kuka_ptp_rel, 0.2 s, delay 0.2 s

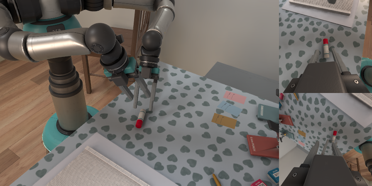R joints 89 1 -72 51 -86 84 -91, 505 123 164, 0 44 -90, -63 -70 -34, 44. L joints 72 69 -84 116 75 -48 8, 445 173 48, 43 -39 -82, -66 -75 1, 44. Torso joints 114. Camera 997 -148 630, -68 38 -63, 48 87 0

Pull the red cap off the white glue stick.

R: PTP_REL {A1 -0.01, A2 0.00, A3 0.01, A4 -0.08, A5 0.01, A6 0.01, A7 -0.07}
L: PTP_REL {A1 -0.59, A2 -1.42, A3 -0.38, A4 -1.27, A5 -1.12, A6 0.20, A7 0.45}
L: GRIP(17.9)
